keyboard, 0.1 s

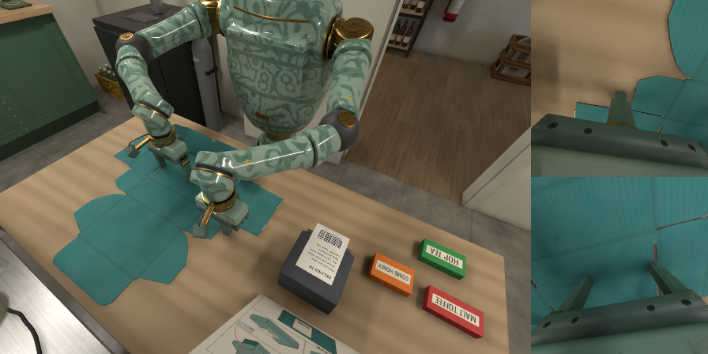R -260 535 500, 0 100 0, -86 0 51, 99. L -84 538 304, 2 100 -1, -86 2 51, 0. Base. Camera 550, 2 74 67, 100 -2 0

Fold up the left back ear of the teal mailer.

L> a3 r1 w1
